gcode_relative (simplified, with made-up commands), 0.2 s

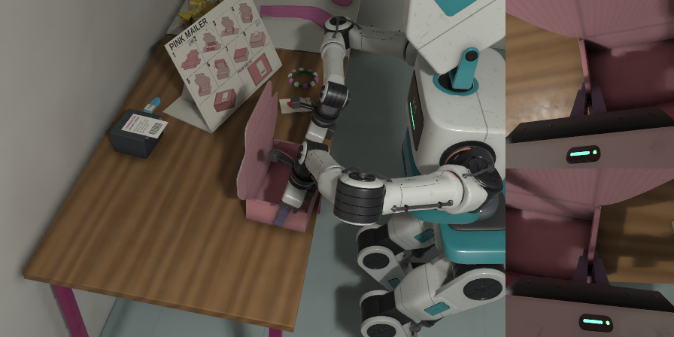R 399 -118 24, 27 -7 -96, -23 -97 1, 9. L 452 116 28, 28 -6 -96, -23 -97 0, 9. Base. Camera 437 1169 1247, 6 -71 -70, -100 -8 0

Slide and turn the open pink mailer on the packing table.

T1 G91 G1 X0.1 Y-0.8 Z13.0 A0.0 B0.0 C0.0 S5.5
T2 G91 G1 X1.0 Y0.3 Z21.9 A0.0 B0.0 C0.0 S5.8
